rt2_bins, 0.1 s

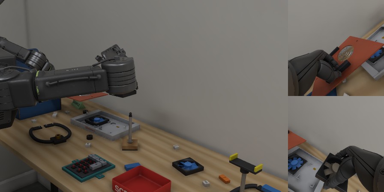R 577 -25 197, -1 25 -97, 98 19 4, 77, tips 12 -7 104, 18 83 106, 3 82 105, -10 82 102, -24 87 86. L 465 271 135, 18 2 -98, -97 -18 -19, 6, tips 12 -30 104, 17 -48 105, 3 -48 106, -11 -49 103, -23 -44 92. Base. Camera -202 -1167 629, 59 75 -31, 79 -61 3

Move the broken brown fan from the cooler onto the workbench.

0 128 109 129 128 129 127 58 128 128 128 128 128 128 128 128 128 128 128 128 128 128 128 128 128 128 128 128 128 255 128 128 128 128 128 128 128 128 128 128 128 128 128 128 128 128 128 128
